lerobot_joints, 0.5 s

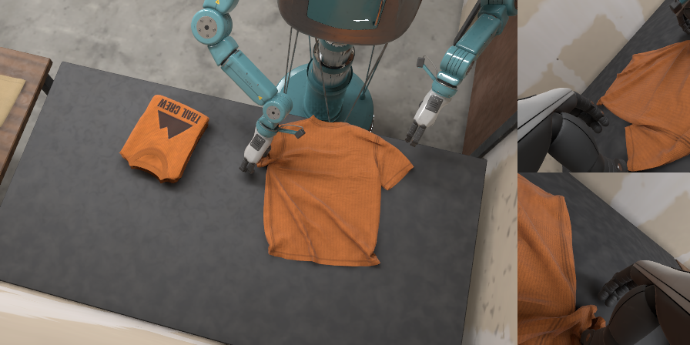R joints 49 24 -84 79 14 -75 101, 496 -167 21, 0 0 -100, 86 -51 0, 47, tips 15 16 124, 21 78 126, 4 78 125. L joints -17 37 -4 133 23 -58 14, 363 258 153, 17 -4 -98, -95 26 -18, 52, tips 15 -13 124, 21 -81 125, 4 -80 125. Torso joints 438. Base. Camera 1003 -26 1528, -30 -8 -95, -21 98 -2
{"right_j1.pos": 49.2, "right_j2.pos": 23.9, "right_j3.pos": -84.4, "right_j4.pos": 78.7, "right_j5.pos": 13.8, "right_j6.pos": -74.9, "right_j7.pos": 101.5, "right_grip.pos": 49, "right_thumb_x.pos": 15.4, "right_thumb_y.pos": 15.8, "right_thumb_z.pos": 124.4, "right_index_x.pos": 21.0, "right_index_y.pos": 77.8, "right_index_z.pos": 125.6, "right_middle_x.pos": 4.2, "right_middle_y.pos": 78.2, "right_middle_z.pos": 125.3, "left_j1.pos": -17.0, "left_j2.pos": 37.3, "left_j3.pos": -3.7, "left_j4.pos": 133.2, "left_j5.pos": 23.4, "left_j6.pos": -58.0, "left_j7.pos": 14.4, "left_grip.pos": 54, "left_thumb_x.pos": 15.1, "left_thumb_y.pos": -13.5, "left_thumb_z.pos": 124.2, "left_index_x.pos": 21.1, "left_index_y.pos": -80.6, "left_index_z.pos": 125.4, "left_middle_x.pos": 4.1, "left_middle_y.pos": -80.4, "left_middle_z.pos": 125.4, "t1.pos": 438.1, "forward.pos": 0.0, "left.pos": 0.0, "turn_left.pos": 0.0}

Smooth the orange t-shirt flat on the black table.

{"right_j1.pos": 49.5, "right_j2.pos": 24.1, "right_j3.pos": -84.2, "right_j4.pos": 78.7, "right_j5.pos": 14.1, "right_j6.pos": -74.7, "right_j7.pos": 101.0, "right_grip.pos": 49, "right_thumb_x.pos": 15.3, "right_thumb_y.pos": 15.9, "right_thumb_z.pos": 124.4, "right_index_x.pos": 21.4, "right_index_y.pos": 78.4, "right_index_z.pos": 126.0, "right_middle_x.pos": 4.5, "right_middle_y.pos": 78.8, "right_middle_z.pos": 124.8, "left_j1.pos": -17.0, "left_j2.pos": 37.3, "left_j3.pos": -3.7, "left_j4.pos": 133.2, "left_j5.pos": 23.4, "left_j6.pos": -58.0, "left_j7.pos": 14.4, "left_grip.pos": 55, "left_thumb_x.pos": 15.3, "left_thumb_y.pos": -12.6, "left_thumb_z.pos": 124.4, "left_index_x.pos": 20.9, "left_index_y.pos": -81.1, "left_index_z.pos": 125.0, "left_middle_x.pos": 4.2, "left_middle_y.pos": -80.0, "left_middle_z.pos": 125.8, "t1.pos": 438.1, "forward.pos": -0.2, "left.pos": -0.1, "turn_left.pos": 0.0}
